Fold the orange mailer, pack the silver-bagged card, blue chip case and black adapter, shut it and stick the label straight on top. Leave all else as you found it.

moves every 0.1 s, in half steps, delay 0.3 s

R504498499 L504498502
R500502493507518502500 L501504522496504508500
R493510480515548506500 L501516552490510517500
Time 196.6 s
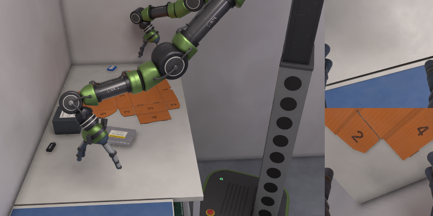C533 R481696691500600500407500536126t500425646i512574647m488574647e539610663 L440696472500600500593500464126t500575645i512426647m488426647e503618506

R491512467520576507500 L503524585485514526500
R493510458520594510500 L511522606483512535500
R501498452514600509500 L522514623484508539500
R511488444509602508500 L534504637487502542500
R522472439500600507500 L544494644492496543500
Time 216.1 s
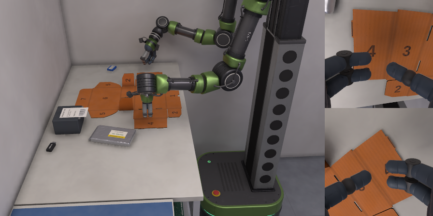C533 R472707688470595494550521584018t500482629i512517631m488517631e579665680 L480708560499598522496478598018t500518630i512482631m488483631e562661560

hold
hold
hold
hold
R498530501 L502530499500498500500
R495560504 L502560499
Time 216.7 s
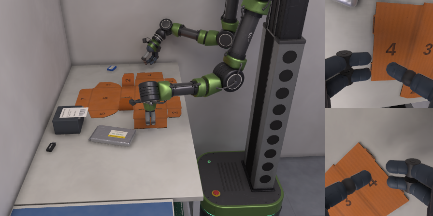C533 R473710694467594499556520581018t500482629i512517631m488517631e583665679 L482711555499598521496479598018t500518630i512482631m488483631e563661558

R496572501 L501572502
R496564498 L501564504
R500540487 L500540513
R503520480 L500522520
R505508479 L501508522
R504504482 L503502520
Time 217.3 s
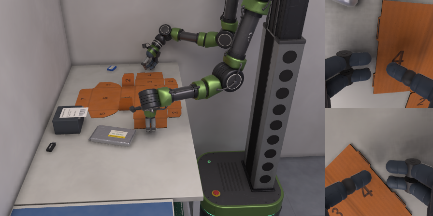C533 R473720694467595499556520581018t500482629i512517631m488517631e582665679 L482721555500598521496479598018t500518630i512482631m488483631e563661558

R502496486m500502501 L504496515i500500501
R502488489 L503488510
R503476488 L503476510
R503464488500498500500 L502464513500500500500
R504454482504498495500m500496499 L503454520496500501500i500503499
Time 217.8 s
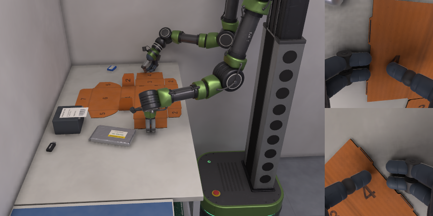C533 R473722692467594499556520581018t500482629i512517631m488517630e582665679 L482723558499598520495480598019t500518630i512482630m488482631e563662559

R507450475507494490500m500493498 L502450526488500501500m500504499
R505452464512488483500m500490496 L502452536480500500500i500505498m500505498
R508456454517478475500m500487495 L502456543472500499500i500507497m500507497
R510464443523468468500m500486494 L502462553463500497500m500508497
R513472433523458463500m500483493 L500470560463500497500i500509497m500509497
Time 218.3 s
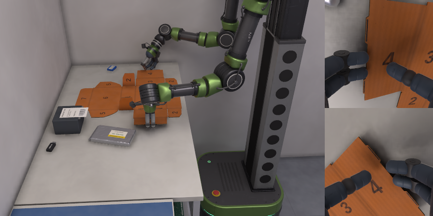C533 R473715689469595501555517582022t500482629i512517631m488526634e583665679 L481716560499598518495482598022t500518630i512479632m488479632e565662560

R516486428513448468500m500482492 L500484564i500509497m500510497
R516498428497442472500m500482493 L500496564494500499500i500509497m500510497
R516510431471444481500m500486497 L501508562526500501500i500508499
R512514436450450487500m500493501 L500516560548500501500m500505501
R511522437444458492500m500500506 L500526560556500501500i500500504m500501504
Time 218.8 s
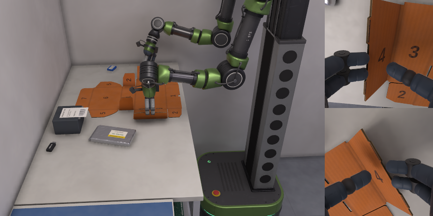C533 R474707680486599510536496593019t500482629i512517631m488520628e573664680 L481708568500600496495504600020t500518630i512481630m488481630e566663565

R510526433450466493500m500505508 L499534563548500501500i500495506m500496506
R511536427465474493500m500509509 L500542570534500502500i500492506m500493507
R510540426481482494500m500509506 L500540570i500494502m500494504
R508546444495488496500m500509505 L502546556506500501500m500495503
R508548467504494499500m500508503 L502548533496500501500m500496502
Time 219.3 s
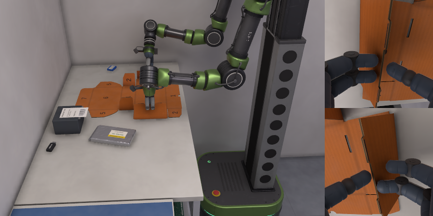C533 R476710666497598481504519598012t500482629i512517631m488506626e564663681 L481710581500598519496481598012t500518630i512489629m488489628e567663565

R503538488m500506502 L502538513
R502520496 L502520503m500498500
R500478500m500505501 L502476499
R501434504 L500434497
R501394512 L503394490
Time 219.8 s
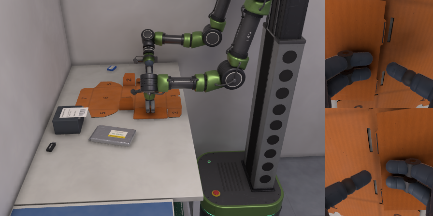C533 R478719656501597475496525597017t500482629i512517631m488516631e562663680 L480719590499597525496475597018t500518630i512484631m488483632e568663566

R508378521 L510378480m500499500
R548398541502500499500 L553398463
R595432561m500498499 L599432446497500500500m500501499
R632468574503502500500m500497499 L638468438496500498500
R644496577504502502500 L651496435494500499500m500502499
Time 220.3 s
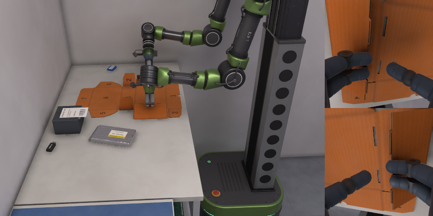C533 R477707657500597476496524597019t500482629i512517631m488520632e563663680 L480707589499597524496476597019t500518630i512484631m488481632e568663566

R620546565m500498499 L625546447
R585588547506498498500 L587588460496500498500
R546586528 L548586477
R520556513 L520558487
hold
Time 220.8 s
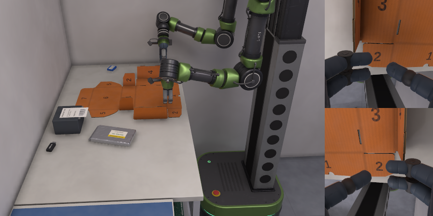C533 R499700671499597478497522597018t500482629i512517631m488518631e581665679 L503700578498598522496478597018t500518630i512484631m488483631e587665568

hold
R506502501
hold
R504504499 L503504500
R509528498500502500500 L503528500498502501500
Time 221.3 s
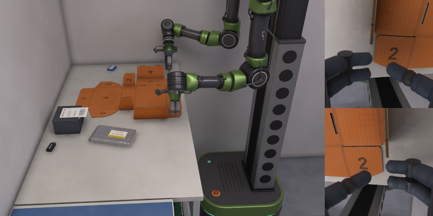C533 R504711674501598479496521598018t500482629i512517631m488517631e586665678 L508711575499598521495479598018t500518630i512484631m488483631e593665569

R514556499500504500500 L503554500498504501500
R516568498 L502566503
R511566494 L503564508
R506544485 L502544516
R503524478 L502524523
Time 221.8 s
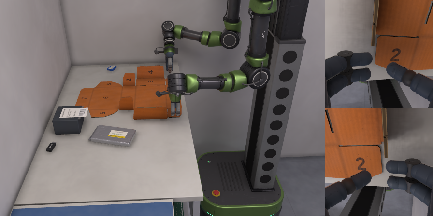C533 R505715674501598480497520598018t500482629i512517631m488517631e587665677 L509715575499598520496480598018t500518630i512484631m488483631e593665569

R502508476 L502510523
R503502478 L503502520
R502496486 L502494513i500499501m500499501
R503486490m500500501 L502486509
R503474490 L502474509
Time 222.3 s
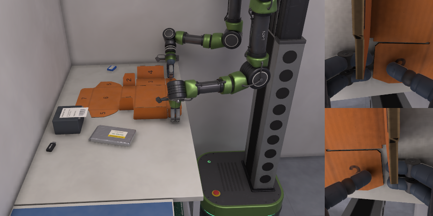C533 R506723671500598480497520598018t500482629i512517630m488517630e589665677 L509723578499598520497480598017t500518630i512484630m488484630e594665569

R503462488 L501462512
R504452482504500499500i500498499m500497499 L502452519496500501500
R504448475510500500500i500496499 L502448526489500498500m500504499
R504448465520500500500i500495498m500495498 L502450536479500498500i500505498
R504452455528500501500i500494498m500494498 L502452546472500499500m500506498
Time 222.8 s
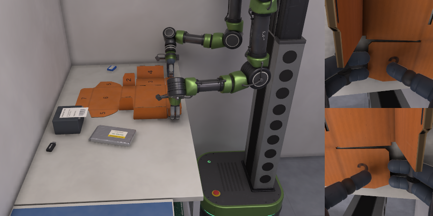C533 R506720669500598480498520598021t500482629i512520632m488520632e590665677 L509720580499598520497480598021t500518630i512480632m488480632e594665569

R504460445536500501500i500493497m500493497 L502460556464500499500i500507497m500508497
R504470438536500501500i500492497m500492497 L502468563464500499500i500509497m500509497
R503482433i500492498m500492498 L502482566i500509497m500509497
R503494433504500499500m500492499 L502494566496500501500i500509498m500509499
R504506435476500498500i500495501m500494501 L502506566524500499500
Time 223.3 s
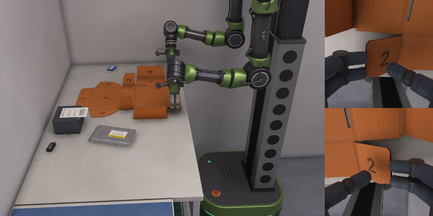C533 R507710664500600495498505600021t500482629i512520631m488521631e592665678 L509710585500600505497495600023t500518630i512478632m488478631e595665568

R502516436453500497500i500498503m500498503 L502516563547500500500i500503502
R504526435446500498500i500502505m500502505 L502526563554500499500i500498505m500498505
R503536433450500500500i500507507m500506507 L502536566550500500500i500494507m500494507
R503544433466500501500i500507504m500507505 L499544566534500502500i500493504m500493505
R504548442m500505503 L500548557i500494502m500495502
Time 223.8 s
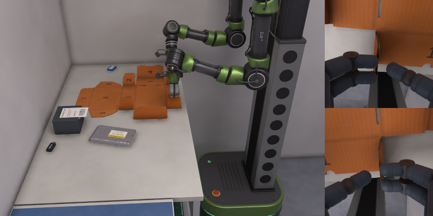C533 R507706651500600495498505600009t500482629i512508625m488508625e591665679 L508706598499600505497495600009t500518630i512492625m488492625e593665567

R504556462496500501500i500503500m500505502 L503556538506500501500m500496501
R504556482503500500500 L503556518497500500500i500498500m500497500
R502544496506500501500 L502544506496500501500m500497500
R500522500 L500522500
R501476502m500502500 L502476499
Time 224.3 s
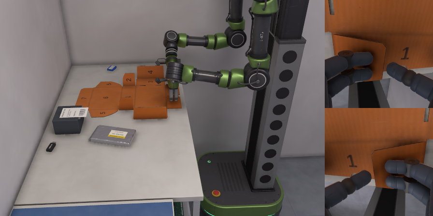C533 R507715639501596473497527596017t500482629i512516631m488516632e593665679 L508715610499597526498474597017t500518630i512483631m488484631e594665567

R500434503t500496500i500504500m500507501 L502432496496498505500t500504500i500495500m500494500
R490394520506500501500t500492500i500506500m500509500 L504394482485496531500t500507500i500493500m500491500
R472378536511500502500t500492500m500508500 L507378460472492560500t500508500i500495500
R435398546517500502500t500496500m500503499 L502402426462490583500t500504500m500498500
R396430545517500502500t500499500m500499499 L493438400460488590500t500501500m500501500
